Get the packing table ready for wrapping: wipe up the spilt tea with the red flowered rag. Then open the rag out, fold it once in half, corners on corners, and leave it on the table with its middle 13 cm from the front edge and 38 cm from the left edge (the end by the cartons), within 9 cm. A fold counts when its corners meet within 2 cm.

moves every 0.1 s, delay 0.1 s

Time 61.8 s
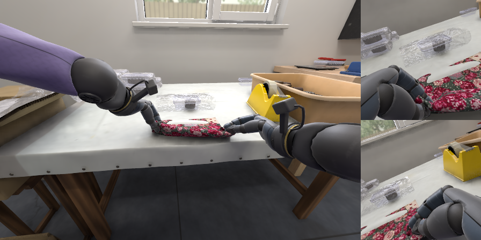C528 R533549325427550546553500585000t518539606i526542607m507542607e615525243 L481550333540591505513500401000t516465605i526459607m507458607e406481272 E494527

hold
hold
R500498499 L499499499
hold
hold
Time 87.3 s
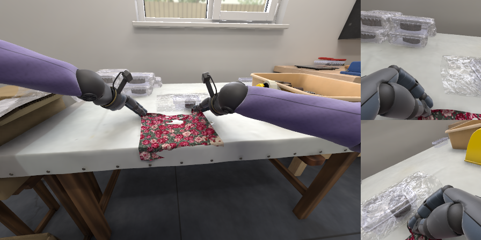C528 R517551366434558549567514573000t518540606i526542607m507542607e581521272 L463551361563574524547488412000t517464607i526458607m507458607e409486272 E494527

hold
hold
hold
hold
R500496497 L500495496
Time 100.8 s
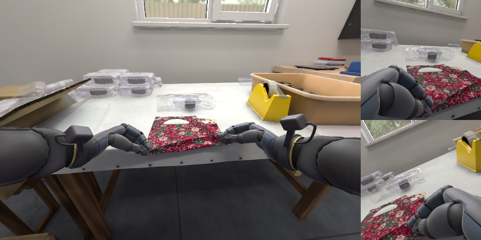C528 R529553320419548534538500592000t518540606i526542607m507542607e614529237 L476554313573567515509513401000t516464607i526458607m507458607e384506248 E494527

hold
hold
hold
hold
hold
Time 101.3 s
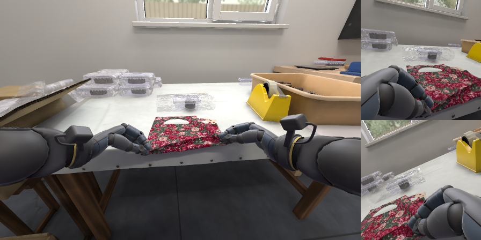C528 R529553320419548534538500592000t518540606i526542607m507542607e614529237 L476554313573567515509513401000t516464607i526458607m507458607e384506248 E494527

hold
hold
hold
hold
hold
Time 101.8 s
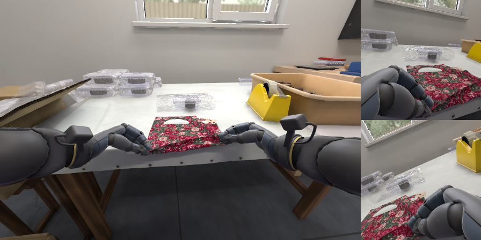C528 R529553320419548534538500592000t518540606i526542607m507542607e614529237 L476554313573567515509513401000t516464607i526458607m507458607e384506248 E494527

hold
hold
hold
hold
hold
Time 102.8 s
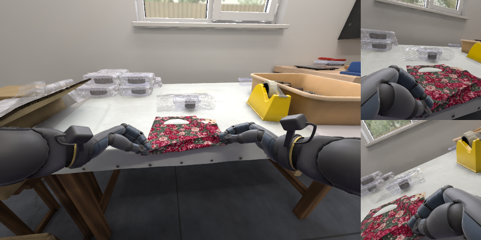C528 R529553320419548534538500592000t518540606i526542607m507542607e614529237 L476554313573567515509513401000t516464607i526458607m507458607e384506248 E494527

hold
hold
hold
hold
hold
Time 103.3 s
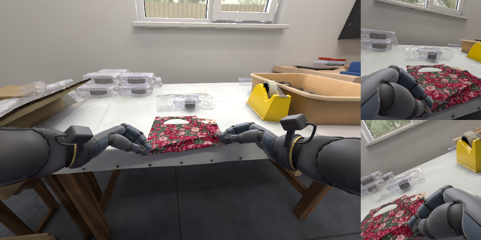C528 R529553320419548534538500592000t518540606i526542607m507542607e614529237 L476554313573567515509513401000t516464607i526458607m507458607e384506248 E494527

hold
hold
hold
hold
hold
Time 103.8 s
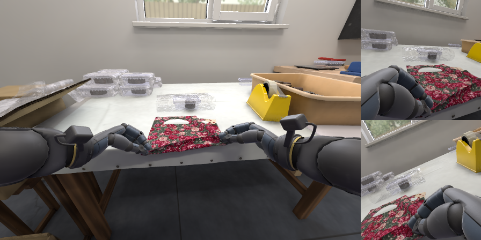C528 R529553320419548534538500592000t518540606i526542607m507542607e614529237 L476554313573567515509513401000t516464607i526458607m507458607e384506248 E494527

hold
hold
hold
hold
hold
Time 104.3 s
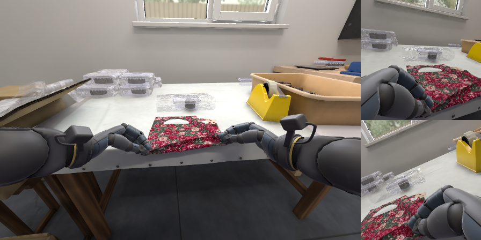C528 R529553320419548534538500592000t518540606i526542607m507542607e614529237 L476554313573567515509513401000t516464607i526458607m507458607e384506248 E494527

hold
hold
hold
hold
hold
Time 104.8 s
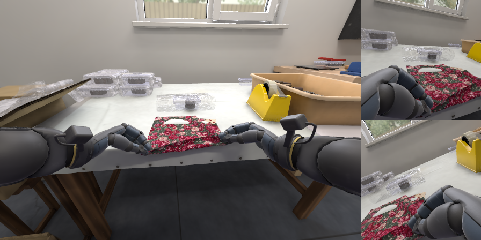C528 R529553320419548534538500592000t518540606i526542607m507542607e614529237 L476554313573567515509513401000t516464607i526458607m507458607e384506248 E494527

hold
hold
hold
hold
hold
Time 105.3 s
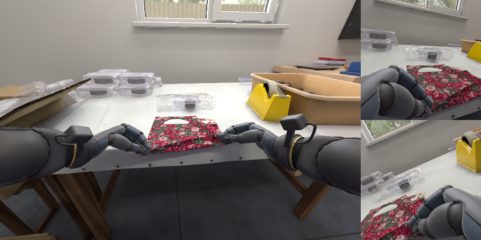C528 R529553320419548534538500592000t518540606i526542607m507542607e614529237 L476554313573567515509513401000t516464607i526458607m507458607e384506248 E494527

hold
hold
hold
hold
hold
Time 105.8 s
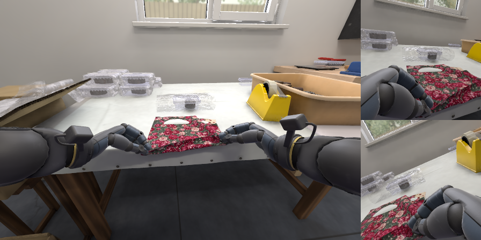C528 R529553320419548534538500592000t518540606i526542607m507542607e614529237 L476554313573567515509513401000t516464607i526458607m507458607e384506248 E494527

hold
hold
R500497500 L500497500
R500496502 L500495502e501493506
R500493506 L499491506e501490508
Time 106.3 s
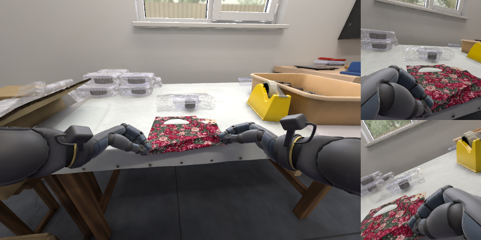C528 R529552320419548534538500592000t518540606i526542607m507542607e614529237 L476553313573567515509512401000t516464607i526458607m507458607e384504249 E494527

R499490510 L499487510
R498485513 L499483514
R498483516 L498480517
R498481519500499500500 L497478520
R497479521 L497476522
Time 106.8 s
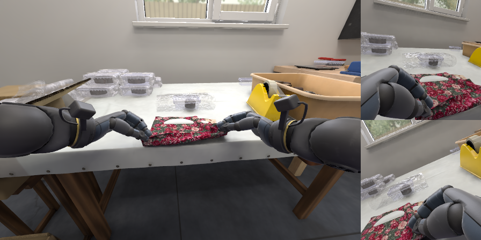C528 R528546327419547534538500592000t518540606i526542607m507542607e613525245 L475545321573567515509512401000t516464607i526458607m507458607e385496254 E494527

R497478522 L497474524
R498477523e495487523 L498474524
R498477523e494486523 L498474524500499501500
R497477523e493487521 L497474524499498501500
R497477523501501500500e491488520 L497474525497497501500
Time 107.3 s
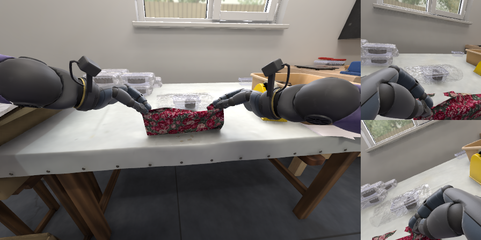C528 R527534340418547533538500593000t518540606i526542607m507542607e611518256 L474532334572567515510512401000t516464607i526458607m507458607e389482261 E494527

R497477522 L498474525496496501500
R498478522500501500500 L498474524496495502500e522459515
R498477523500502500500 L497475524495494502500
R497476523 L497474524495494501500
R497477521 L498474522496495501500
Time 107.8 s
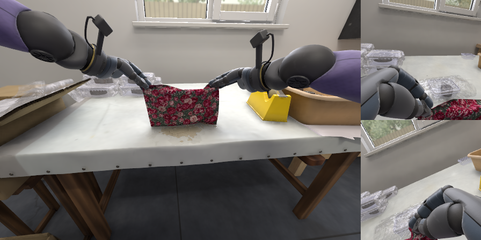C528 R526522354419547536540500592000t518540606i526542607m507542607e606512266 L472519348569570516518504402000t516464607i526458607m507458607e400461268 E494527

R497478517 L498475519497496502500
R498478515500501500500 L499477515498497501500e535465505
R499481511e493493508 L498479511e529475502
R499484507e496491509 L498484508500499500500e514490501
R499487505e499494505 L499487505e500504501
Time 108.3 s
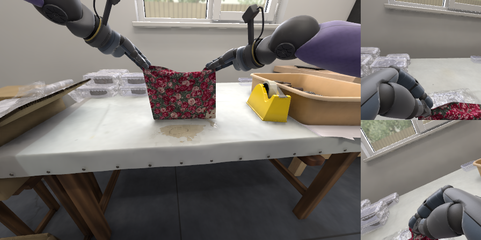C528 R525512362419547536541500591000t518540606i526542607m507542607e602507272 L471508358568572516523500403000t516464607i526458607m507458607e414445269 E494527

R499486505e497491507 L500489502
R499485504 L499487502
R500480504 L500482502e489514501
R499475504 L499475503e491511501
R499473502 L499474501500499500500e495504500
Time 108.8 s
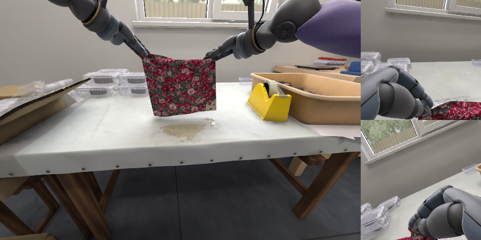C528 R525503365419547536541500591000t518540606i526542607m507542607e601501276 L471499361568572516523500403000t516464607i526458607m507458607e409448269 E494527

R499475499 L500476499e497500498
R500482499 L500482498e499500500
R500487499 L500487498e500501501
L500494498e501504503
R499497499 L500497499e501504502
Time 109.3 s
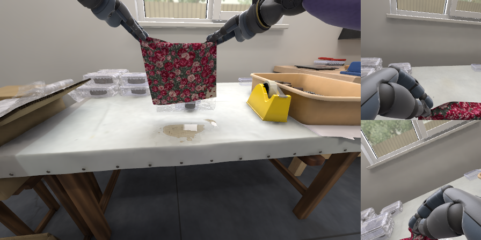C528 R525494366420547536541500591000t518540606i526542607m507542607e601497277 L471490361567572516524500403000t516464607i526458607m507458607e408448268 E494527

Le502504503
hold
hold
hold
hold
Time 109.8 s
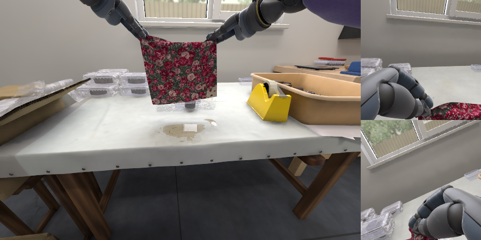C528 R524494366419547536541500591000t518540606i526542607m507542607e601497277 L471490361567572516524500403000t516464607i526458607m507458607e408447268 E494527

hold
hold
hold
hold
hold
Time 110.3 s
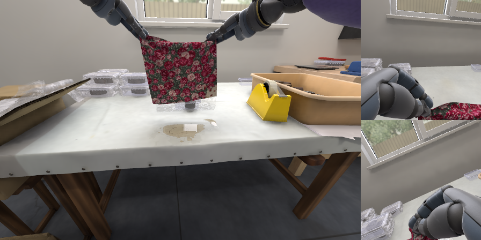C528 R524494366419547536541500591000t518540606i526542607m507542607e601497277 L471490361567572516524500403000t516464607i526458607m507458607e408447268 E494527

hold
hold
hold
hold
hold
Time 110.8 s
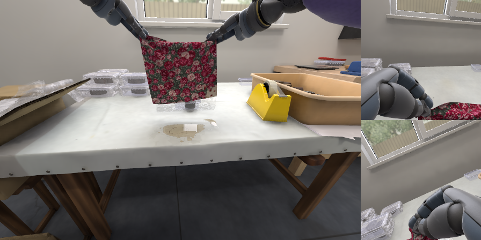C528 R524494366419547536541500591000t518540606i526542607m507542607e601497277 L471490361567572516524500403000t516464607i526458607m507458607e408447268 E494527

hold
hold
hold
hold
hold
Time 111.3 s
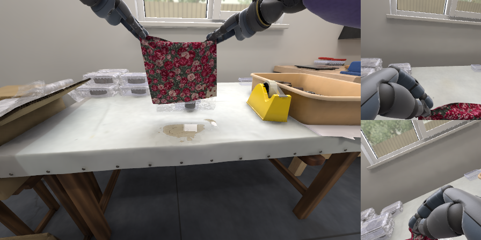C528 R524494366419547536541500591000t518540606i526542607m507542607e601497277 L471490361567572516524500403000t516464607i526459607m507458607e408447268 E494527

hold
hold
hold
hold
hold
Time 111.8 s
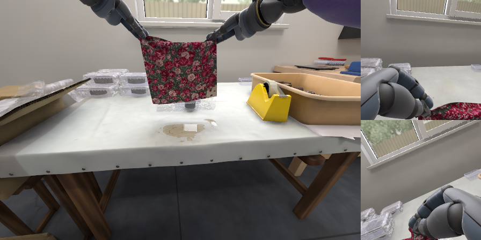C528 R524494366419547536541500591000t518540606i526542607m507542607e601497277 L471490361567572516524500403000t516464607i526459607m507459607e408447268 E494527

R501500497 L501500497
R502501496 L502502496
R505504495 L504504494
R507506494 L506506493
R508509493 L508508492
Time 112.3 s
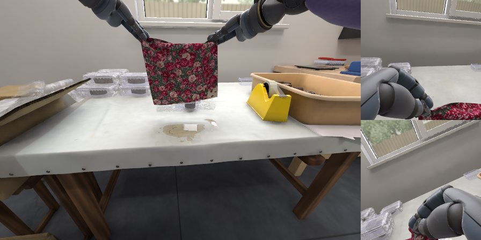C528 R526495365419547536541500591000t518540606i526542607m507542607e603498276 L472492360567572517524500403000t516463607i526459607m507459607e409446268 E494527

R509510492 L509510491e502505503
R509511492 L509510491e499509504
R509510492 L509511491e499510504
R509510491e504504496 L509510490500501500500e499512504
R509512492e507504492 L508513490e497515504
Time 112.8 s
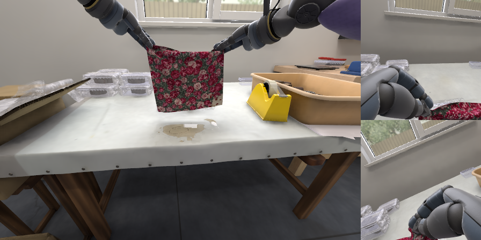C528 R531502361420547536541500591000t518540606i526542607m507542607e608501271 L477498356567572517524500403000t516463607i526459607m507459607e408449268 E494527

R507511492 L506511492
R505514492 L505514492
R503516492 L504515491
R502516491 L502516489
R501515486 L501516485
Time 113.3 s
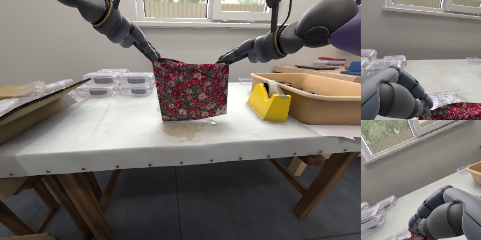C528 R534510357419547536541500591000t518540606i526542607m507542607e611505266 L480506353567572516523500403000t516463607i526459607m507459607e406455270 E494527

R501515481 L501515481
R502514478 L502515477
R502514477 L502515476e489514497
R502515478 L502516476e490514497
R502516478 L502518476e490517497
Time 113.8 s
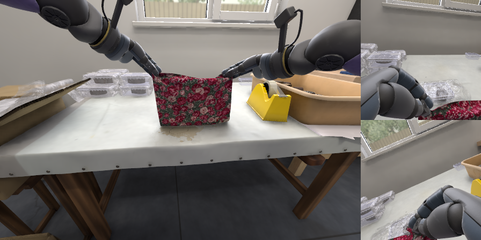C528 R535519347420547536541500591000t518540606i526542607m507542607e616510258 L481515342567572516523500403000t516463607i526459607m507459607e399463268 E494527

R502517479 L502519476e492519498
R501517479 L502519477e493519498
R502517479 L502520477e493520497
R502517480 L502520477500500499500e494520497
R502516481 L502519477500501499500
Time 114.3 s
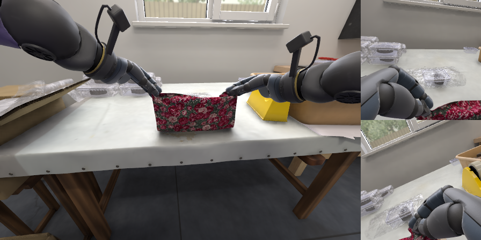C528 R536529336420547536541500591000t518540606i526542607m507542607e619515249 L482525330567572516523500403000t516463607i526459607m507459607e395473266 E494527

R501517481500501500500e503507487 L502519478501502499500
R502515481 L502517479502502499500
R502515481500501500500 L501517479503503498500
R502514483500501500500 L502518480503504498500
R501513483500501500500 L502518481503504498500
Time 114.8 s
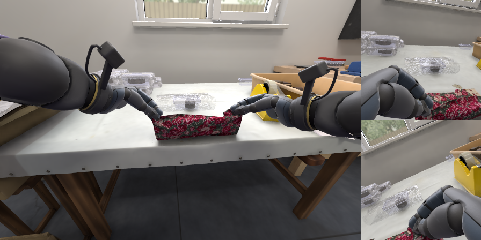C528 R537539326420547537543500591000t518540606i526542607m507542607e621519241 L483536319570570516520503402000t516463607i526459607m507458607e391486262 E494527

R501512484500502500500 L501515483502503498500e496517493
R501511487 L501512484502503498500e497514494
R500507491 L500508489
R500504494 L500505493501501499500
L500502496
